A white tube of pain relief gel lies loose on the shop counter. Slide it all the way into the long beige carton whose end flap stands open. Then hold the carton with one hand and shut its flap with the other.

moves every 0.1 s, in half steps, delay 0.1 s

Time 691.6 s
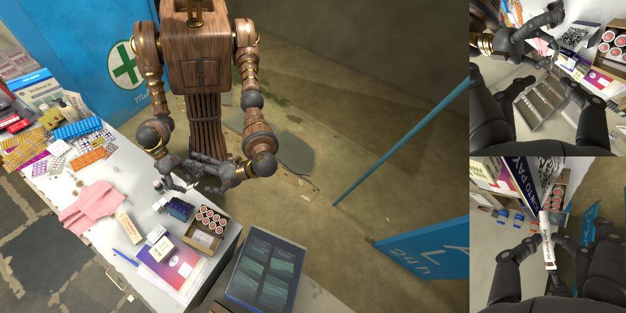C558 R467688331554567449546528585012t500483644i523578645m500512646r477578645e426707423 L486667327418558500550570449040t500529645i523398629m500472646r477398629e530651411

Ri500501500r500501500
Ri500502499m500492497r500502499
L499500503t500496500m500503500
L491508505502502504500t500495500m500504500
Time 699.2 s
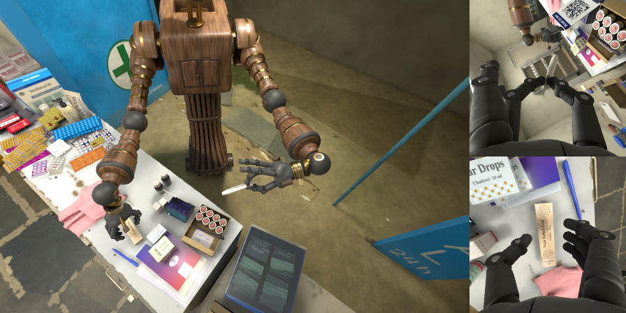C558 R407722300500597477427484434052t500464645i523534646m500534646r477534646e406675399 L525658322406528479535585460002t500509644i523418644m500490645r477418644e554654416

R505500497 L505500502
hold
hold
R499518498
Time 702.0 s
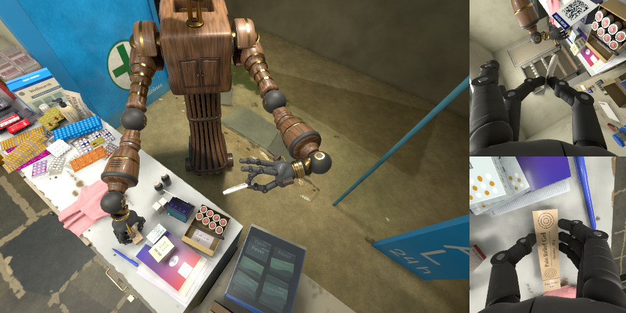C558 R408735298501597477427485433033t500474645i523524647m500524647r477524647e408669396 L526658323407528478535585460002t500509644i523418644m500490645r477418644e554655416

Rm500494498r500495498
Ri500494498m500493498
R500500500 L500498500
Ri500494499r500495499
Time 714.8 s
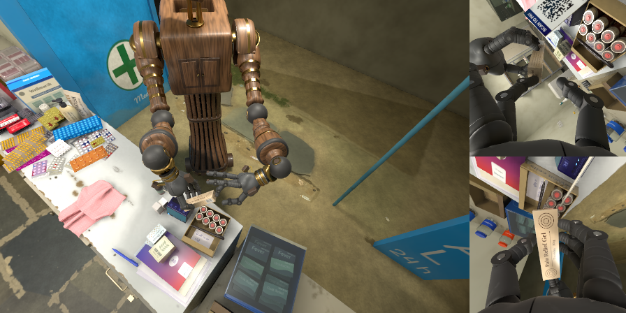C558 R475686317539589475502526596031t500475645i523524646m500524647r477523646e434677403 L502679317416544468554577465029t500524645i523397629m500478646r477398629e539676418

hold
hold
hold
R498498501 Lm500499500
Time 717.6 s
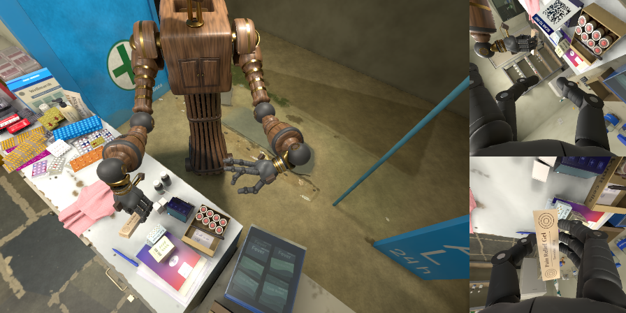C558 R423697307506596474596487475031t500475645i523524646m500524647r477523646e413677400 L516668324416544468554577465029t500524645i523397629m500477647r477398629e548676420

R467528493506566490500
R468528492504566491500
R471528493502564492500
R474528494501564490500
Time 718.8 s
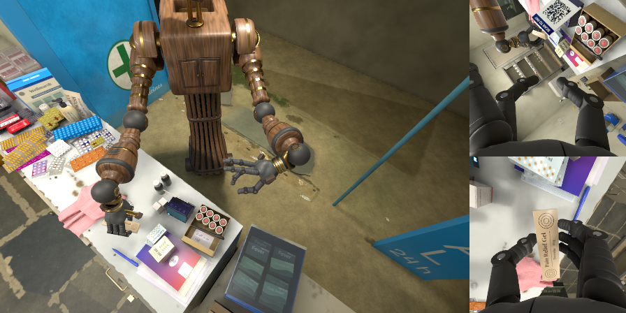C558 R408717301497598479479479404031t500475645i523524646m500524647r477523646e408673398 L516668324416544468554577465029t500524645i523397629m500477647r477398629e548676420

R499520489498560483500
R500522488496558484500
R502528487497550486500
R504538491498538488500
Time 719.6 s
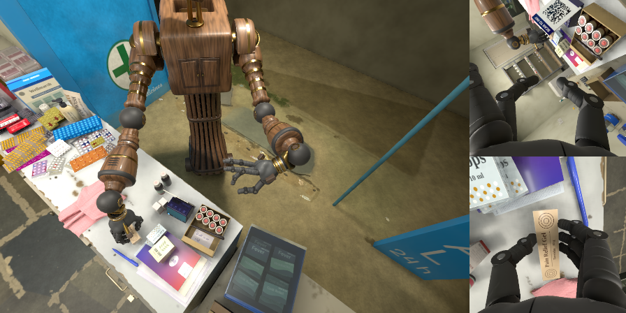C558 R408732297500598478427485433031t500475645i523524646m500524647r477523646e408666396 L516668324416544468554577465029t500524645i523397629m500477647r477398629e548676420

R501518502
R502512504
hold
hold
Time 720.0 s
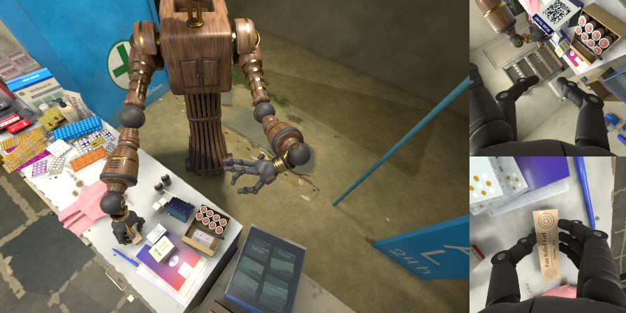C558 R408736298500598478427485433031t500475645i523524646m500524647r477523646e408663395 L516668324416544468554577465029t500524645i523397629m500477647r477398629e548676420

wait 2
Rt500507498i500495499m500496499r500496499
R498500501t500502500i500498500m500499500r500499500
Rt500499500i500501500m500501500r500501500
Rt500498500i500502500m500502500r500502500
Rt500497500i500504500m500504500r500503500
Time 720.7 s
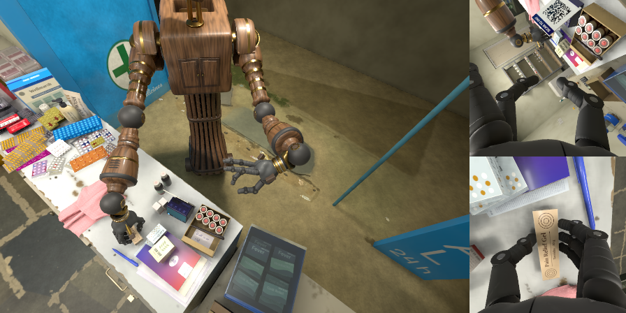C558 R408736298500598478427485433034t500473645i523525647m500524647r477524646e408663395 L516668324416544468554577465029t500524645i523397629m500477647r477398629e548676420

Rt500496500i500504500m500504500r500504500
Rt500492500i500508500m500508500r500508500
Rm500507500
Rr500506500
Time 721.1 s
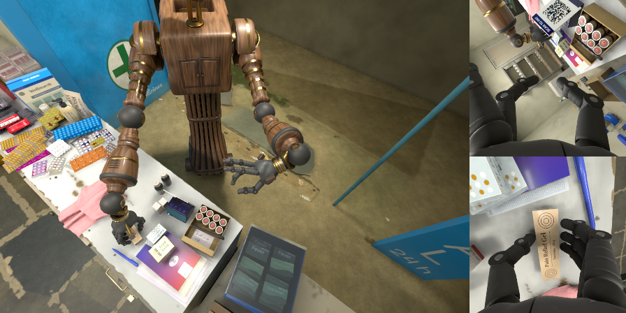C558 R408736298500598478427485433044t500468645i523531647m500530647r477530646e408663395 L516668324416544468554577465029t500524645i523397629m500477647r477398629e548676420

hold
R500496500
R501486497
R501470497
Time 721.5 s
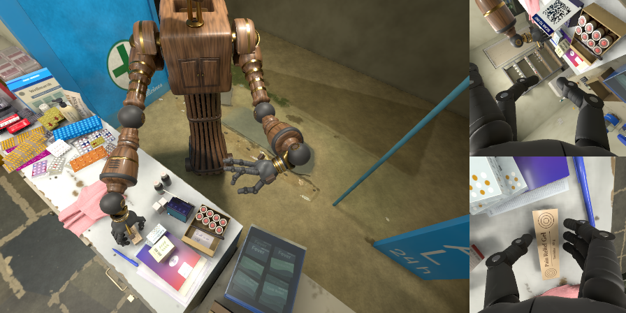C558 R408735297500598478427485433051t500465645i523534647m500534647r477534646e408663395 L516668324416544468554577465029t500524645i523397629m500477647r477398629e548676420

R501454502
R499446510
R499436514
R500432521
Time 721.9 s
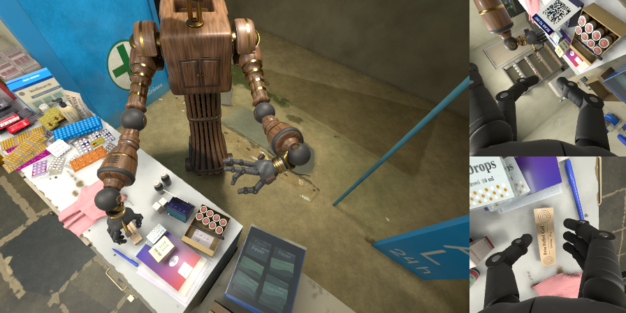C558 R408725298500598478427485433052t500464645i523534647m500534647r477534646e408669397 L516668324416544468554577465029t500524645i523397629m500477647r477398629e548676420

R500436521
R499446519
R500456516
R500466512
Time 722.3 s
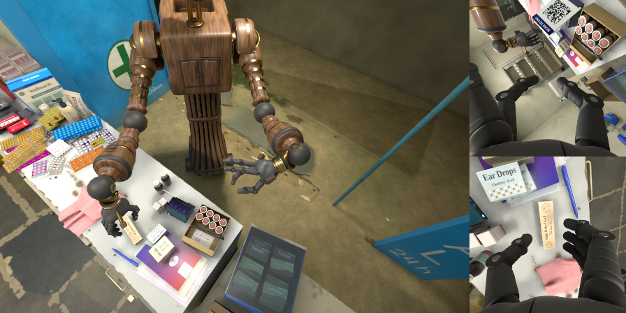C558 R408712302500598478427485433052t500464645i523534647m500534647r477534646e406675399 L516668324416544468554577465029t500524645i523397629m500477647r477398629e548676420

R498480505
hold
hold
hold
hold
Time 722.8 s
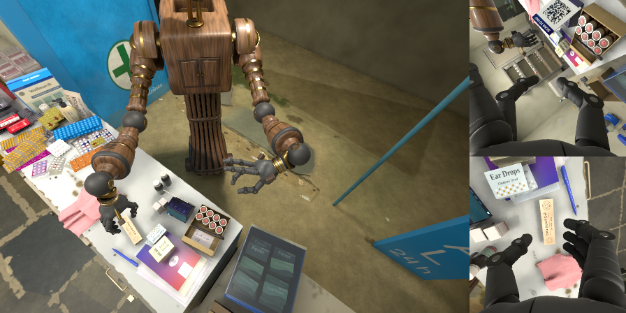C558 R408708303500598478427485433052t500464645i523534647m500534647r477534646e406675399 L516668324416544468554577465029t500524645i523397629m500477647r477398629e548676420

hold
hold
R500498500
hold
R500500500
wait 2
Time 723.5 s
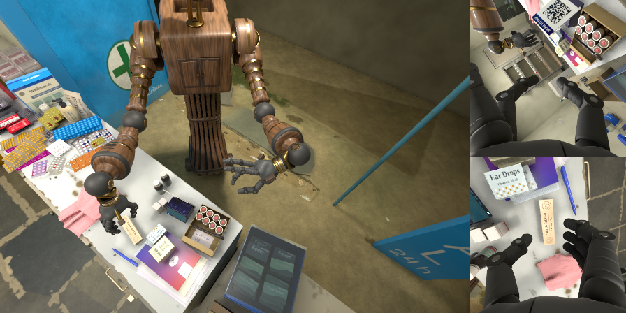C558 R408708303500598478427485433052t500464645i523534647m500534647r477534646e406675399 L516668324416544468554577465029t500524645i523397629m500477647r477398629e548676420

hold
hold
hold
hold
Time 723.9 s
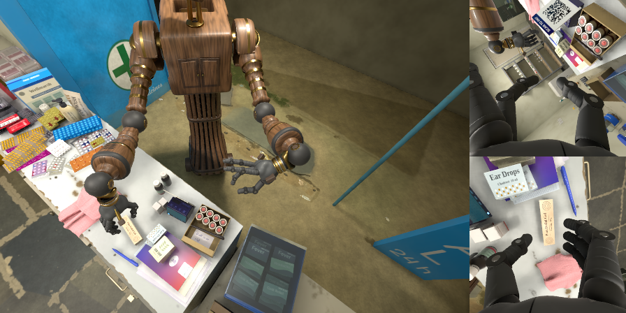C558 R408708303500598478427485433052t500464645i523534647m500534647r477534646e406675399 L516668324416544468554577465029t500524645i523397629m500477647r477398629e548676420

hold
hold
hold
hold
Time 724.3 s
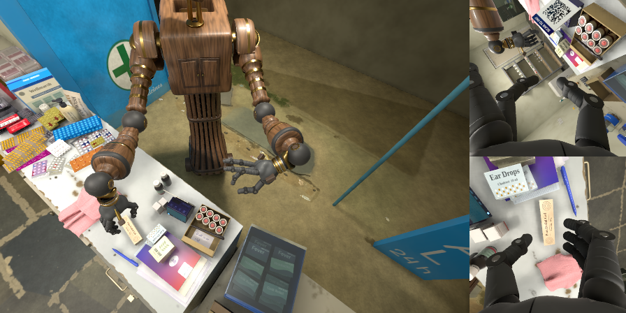C558 R408708303500598478427485433052t500464645i523534647m500534647r477534646e406675399 L516668324416544468554577465029t500524645i523397629m500477647r477398629e548676420

done
